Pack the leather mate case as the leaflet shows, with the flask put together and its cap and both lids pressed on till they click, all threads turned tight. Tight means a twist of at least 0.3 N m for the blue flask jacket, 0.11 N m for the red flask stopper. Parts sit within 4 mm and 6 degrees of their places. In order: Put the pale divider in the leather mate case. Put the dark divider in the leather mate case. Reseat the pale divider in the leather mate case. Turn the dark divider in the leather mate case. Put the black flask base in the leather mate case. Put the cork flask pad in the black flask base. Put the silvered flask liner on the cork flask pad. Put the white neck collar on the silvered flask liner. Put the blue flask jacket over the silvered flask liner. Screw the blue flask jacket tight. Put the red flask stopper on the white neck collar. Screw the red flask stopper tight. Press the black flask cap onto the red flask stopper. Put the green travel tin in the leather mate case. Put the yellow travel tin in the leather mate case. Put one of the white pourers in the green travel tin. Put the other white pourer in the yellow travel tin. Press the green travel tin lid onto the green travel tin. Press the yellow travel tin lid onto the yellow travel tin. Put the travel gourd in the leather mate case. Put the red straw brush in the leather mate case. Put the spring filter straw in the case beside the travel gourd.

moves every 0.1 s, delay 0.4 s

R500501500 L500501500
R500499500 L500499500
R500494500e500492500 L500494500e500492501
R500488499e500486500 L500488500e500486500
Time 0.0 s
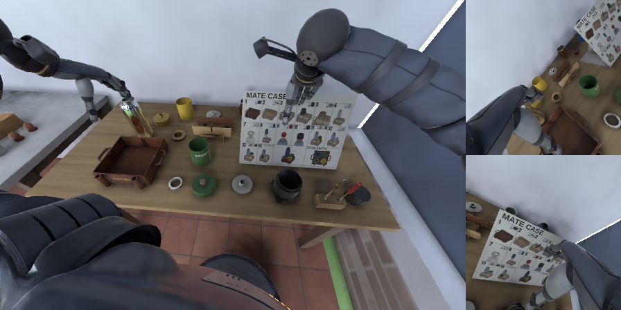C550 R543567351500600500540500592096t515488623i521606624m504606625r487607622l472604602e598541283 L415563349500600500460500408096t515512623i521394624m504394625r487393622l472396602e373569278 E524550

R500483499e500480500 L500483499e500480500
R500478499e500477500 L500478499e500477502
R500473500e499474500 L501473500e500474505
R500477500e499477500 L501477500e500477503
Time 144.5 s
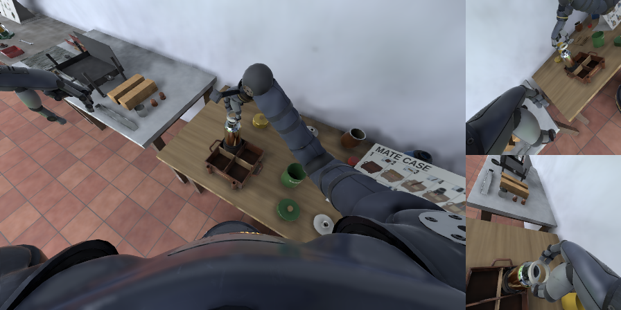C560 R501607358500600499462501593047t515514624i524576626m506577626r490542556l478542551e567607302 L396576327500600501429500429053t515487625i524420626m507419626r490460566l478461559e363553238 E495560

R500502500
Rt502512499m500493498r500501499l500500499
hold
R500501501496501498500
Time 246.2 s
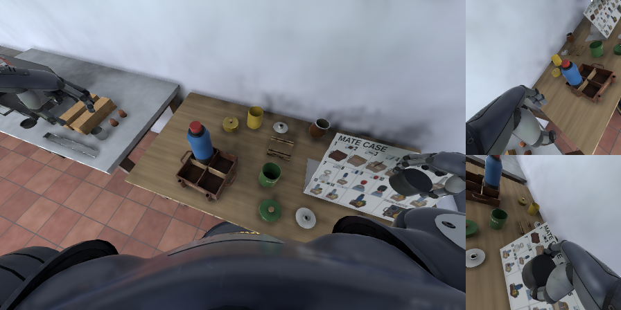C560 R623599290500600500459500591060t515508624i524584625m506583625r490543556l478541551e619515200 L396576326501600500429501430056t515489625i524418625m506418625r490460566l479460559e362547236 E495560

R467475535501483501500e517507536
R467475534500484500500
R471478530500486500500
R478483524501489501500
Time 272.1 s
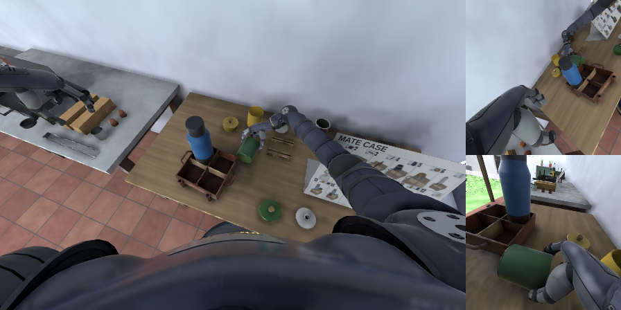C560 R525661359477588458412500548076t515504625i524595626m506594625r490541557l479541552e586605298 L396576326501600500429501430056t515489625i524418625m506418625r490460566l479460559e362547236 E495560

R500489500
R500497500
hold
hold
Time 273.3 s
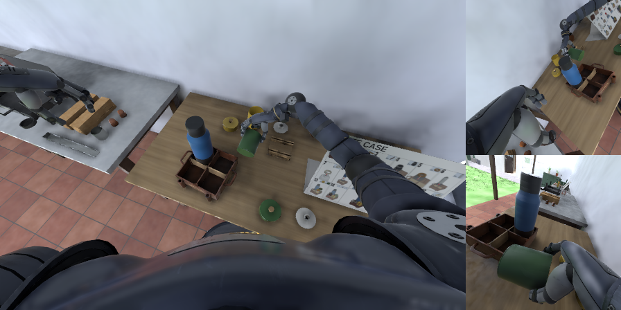C560 R524642356481594473408492538076t515504625i524595626m506594625r490542556l478542551e596601295 L396576326501600500429501430056t515489625i524418625m506418625r490460566l479460559e362547236 E495560

R495490486520489501500
R495490486520489501500
R495491486521489501500
R494492486521489501500
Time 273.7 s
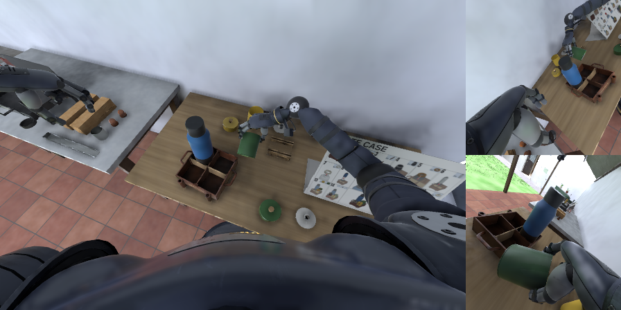C560 R522638351482598501403482517076t515504625i524595626m506594625r490542556l478542551e602602288 L396576326501600500429501430056t515489625i524418625m506418625r490460566l479460559e362547236 E495560

R491493486520489501500
R488495486520489500500
R484497486520489500500
R479499486520489501500
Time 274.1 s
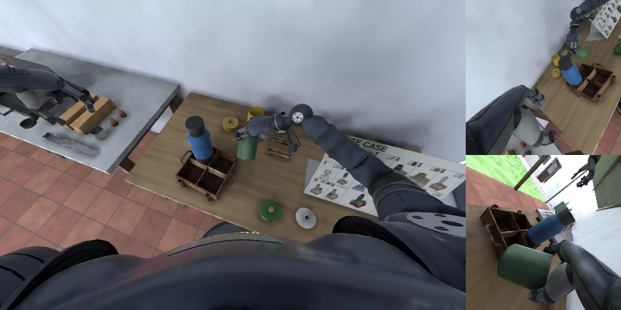C560 R519633346478593528402479494076t515504625i524595626m506594625r490542556l478542551e608603282 L396576326501600500429501430056t515489625i524418625m506418625r490460566l479460559e362547236 E495560

R474501486518489501500
R471504486516490501500
R470505488515492501500
R469506489514493501500
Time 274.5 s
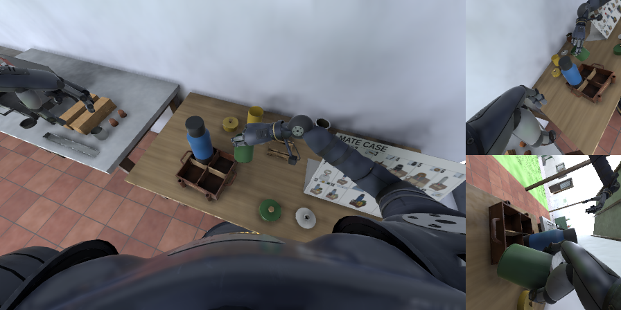C560 R514630341472581552405485472076t516504625i524595626m506594625r490542556l478542551e610604276 L396576326501600500429501430056t515489625i524418625m506418625r490460566l479460559e362547236 E495560

R472508490512493501500
R477511491510494500500
R486515495506497500500
R495517498
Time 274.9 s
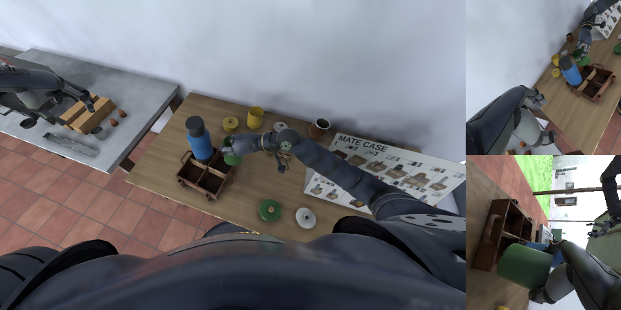C560 R501630336462565566411493455076t516504625i524595626m506594625r490542556l478542551e606609275 L396576326501600500429501430056t515489625i524418625m506418625r490460566l479460559e362547236 E495560

R500512499
R501505500500500500500
hold
R500500500
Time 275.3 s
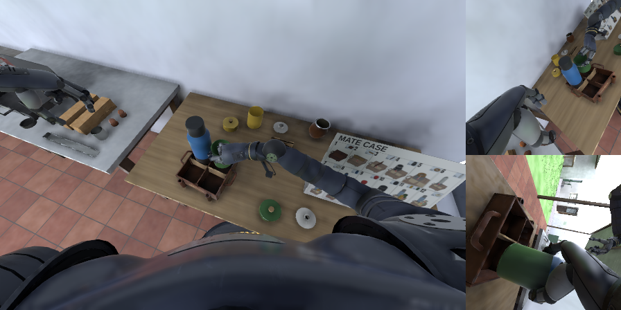C560 R491634333456554572415500448076t516504625i524595626m506594625r490542556l478542551e600613274 L396576326501600500429501430056t515489625i524418625m506418625r490460566l479460559e362547236 E495560

hold
hold
R500508500503500501500
R500516500506500502500
R501523500
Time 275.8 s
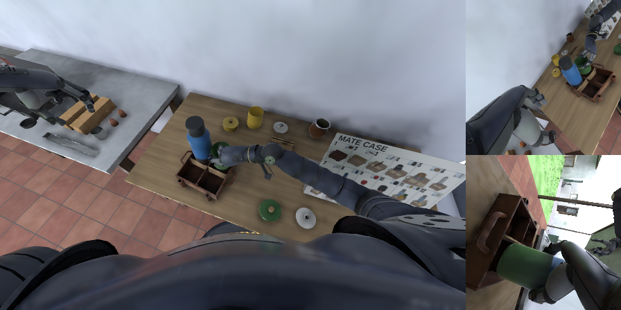C560 R491637333456554572415500448076t516504625i524595626m506594625r490542556l478542551e600614274 L396576326501600500429501430056t515489625i524418625m506418625r490460566l479460559e362547236 E495560

R501526500t500525498r500501500
R500526500
R500523500
R500518500
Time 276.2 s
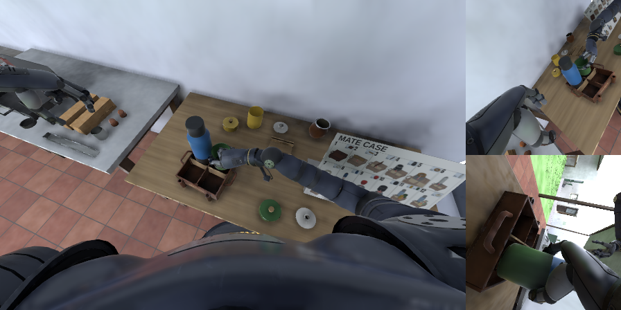C560 R491641333455550574415501448076t516504625i524595626m506594625r490542556l478542551e600614272 L396576326501600500429501430056t515489625i524418625m506418625r490460566l479460559e362547236 E495560

R500512500
R500506500
hold
hold
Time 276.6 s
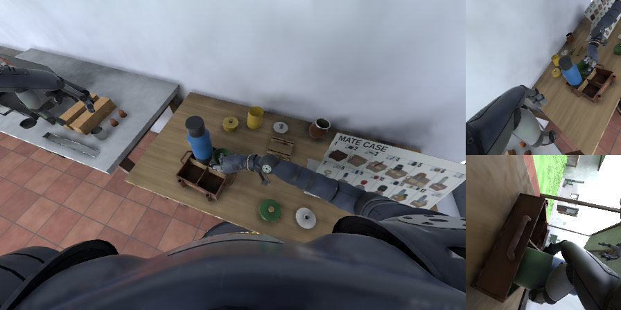C560 R491651333455549574415501448076t516504625i524595626m506594625r490543556l478542551e600614272 L396576326501600500429501430056t515489625i524418625m506418625r490460566l479460559e362547236 E495560

Rt500513500i500493501m500493500
Rt501500500i501500500m500499500
Rt500499500i500502500m500502500
Rt500498500i500503500m500503500
Rt500497500i499503500m500504500
Rt500491500i500506500m500507500r500499502l500499501
Rr500500504l501497503
